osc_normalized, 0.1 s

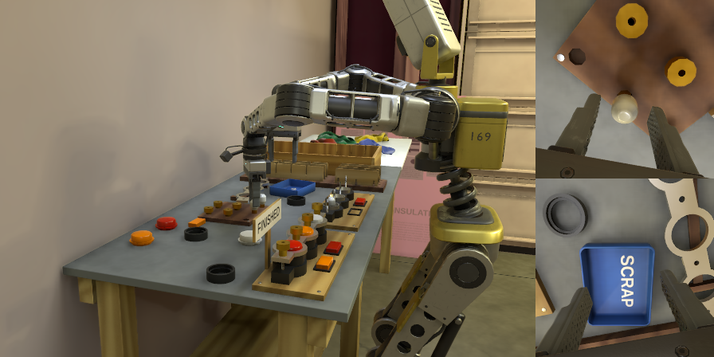R 498 -168 128, 0 0 -100, 100 -2 0, 68. L 508 85 51, 0 0 -100, 48 -87 0, 47. Base. Camera 65 1339 417, 30 -93 -22, -95 -31 0

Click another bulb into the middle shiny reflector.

[0.000, 0.000, 0.000, 0.000, 0.000, 0.000, -0.23, -0.001, -0.001, -0.005, 0.000, 0.000, 0.000, 0.14, 0.000, 0.000, 0.000]
